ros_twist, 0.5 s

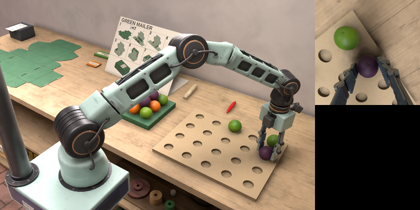R 551 -376 50, 0 1 -100, -36 -93 -1, 51. Base. Camera -401 -537 842, 69 46 -56, 56 -83 0

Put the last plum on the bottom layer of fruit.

twist: {linear: {x: -0.001, y: 0.006, z: 0.137}, angular: {x: 0.00, y: 0.00, z: 0.03}}
gripper: {position: 0.047}
cmd_vel: {linear: {x: 0.000, y: 0.000}, angular: {z: 0.000}}
